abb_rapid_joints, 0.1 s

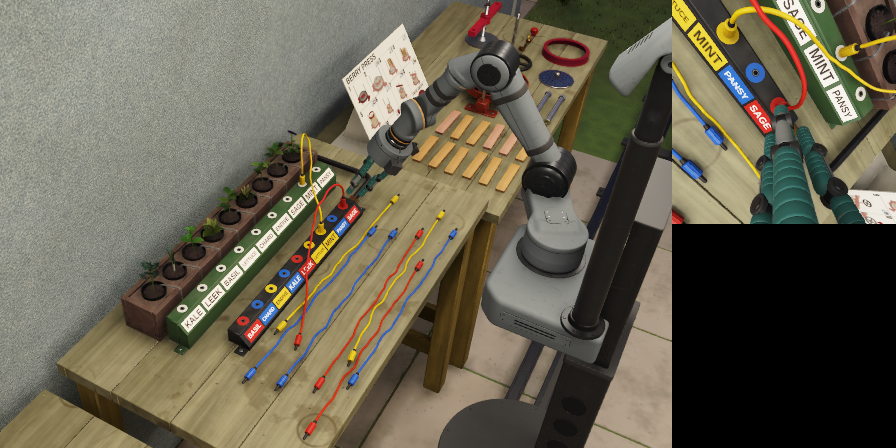R joints 63 -66 29 117 29 9 -130, 597 -92 114, 46 9 -88, 86 18 47, 28. Torso joints 755. Base. Camera -121 1398 1417, 35 -67 -66, -87 -49 3
MoveAbsJ [62.9,-66.4,28.7,117.0,28.6,8.6,-129.9], vmax, fine, tool0;
g_MoveTo 27.6;
Set_torso [754.6];
Set_base [0.0,0.0,0.0];

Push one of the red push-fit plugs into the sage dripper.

MoveAbsJ [62.4,-65.8,28.0,117.5,28.1,8.8,-129.5], vmax, fine, tool0;
Set_base [0.0,-0.1,0.0];
